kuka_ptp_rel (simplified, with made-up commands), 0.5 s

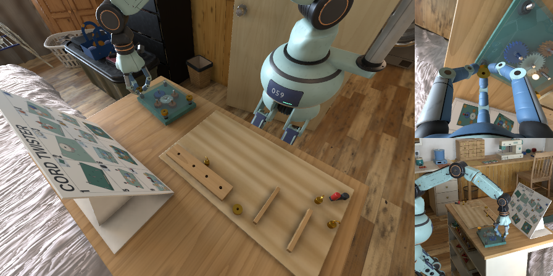R joints 42 52 67 7 55 -132, 450 -431 865, 0 0 -100, 7 100 0, 19, tips 0 -18 146, 15 8 146, -15 8 146. Torso joints 270. Base. Camera 741 173 1306, -47 -42 -78, -64 76 -2

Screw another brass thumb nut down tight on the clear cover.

PTP_REL {A1 -0.05, A2 1.17, A3 -0.23, A4 0.09, A5 -0.90, A6 -0.09}
GRIP(4.4)
